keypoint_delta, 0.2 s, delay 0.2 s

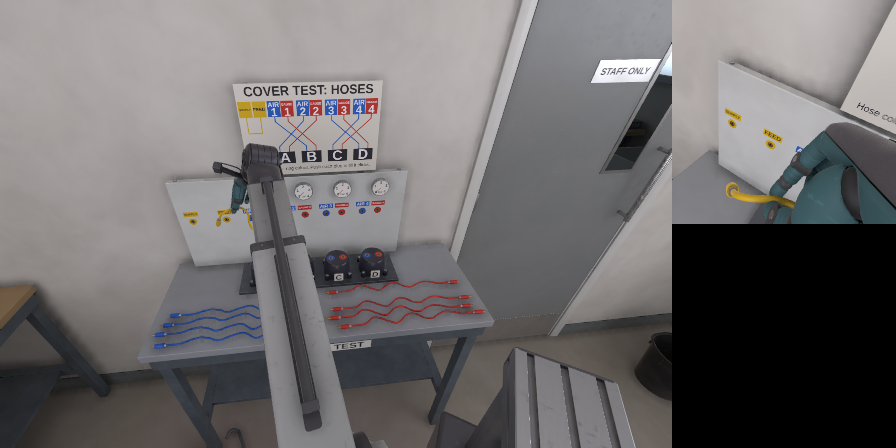R -289 457 727, -38 92 -13, -25 3 97, 0, tips 17 41 121, 21 57 121, 6 36 86, -8 31 78, -18 32 70. Base. Head -64 35. Camera 1696, 0 58 82, 100 0 0

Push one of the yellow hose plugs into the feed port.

R538482517514498478514503478t500508497i500490496m500500500r500500500l501500500 B500500500
